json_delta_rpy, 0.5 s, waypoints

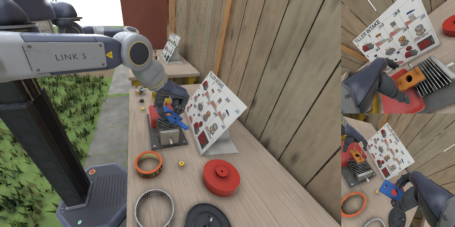R 465 -292 331, 0 0 -100, 91 42 0, 35, tips 15 21 124, 24 71 125, 7 71 125, -10 43 56, -22 42 51. L 502 34 171, 1 -4 -100, -100 -1 -1, 92, tips 15 7 124, 24 -99 126, 6 -100 125, -10 -41 64, -22 -40 58. Base. Camera 380 -688 606, 18 81 -56, 98 -20 1

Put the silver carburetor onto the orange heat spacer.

{"right": {"position": {"x": 0.0, "y": -0.2, "z": 0.4}, "rotation": {"roll": 0.1, "pitch": -0.2, "yaw": -0.4}, "grip": 0.22, "thumb": {"thumb_x": 3.0, "thumb_y": 22.0, "thumb_z": -5.0}, "index": {"index_x": -0.7, "index_y": -11.7, "index_z": -2.6}, "middle": {"middle_x": -0.7, "middle_y": -8.7, "middle_z": -2.7}, "ring": {"ring_x": -0.1, "ring_y": 0.2, "ring_z": -0.1}, "little": {"little_x": 0.5, "little_y": -0.2, "little_z": 0.2}}, "left": {"position": {"x": -2.1, "y": 7.1, "z": 73.4}, "rotation": {"roll": 0.4, "pitch": 0.4, "yaw": 0.0}, "grip": 0.98, "thumb": {"thumb_x": 0.1, "thumb_y": 0.6, "thumb_z": -0.1}, "index": {"index_x": -0.1, "index_y": -1.5, "index_z": -0.4}, "middle": {"middle_x": -0.1, "middle_y": -1.0, "middle_z": -0.1}, "ring": {"ring_x": 0.0, "ring_y": 1.0, "ring_z": 1.8}, "little": {"little_x": 0.5, "little_y": 0.9, "little_z": 1.5}}, "base": {"forward": -0.3, "left": -0.1, "turn_left": 0.0}}
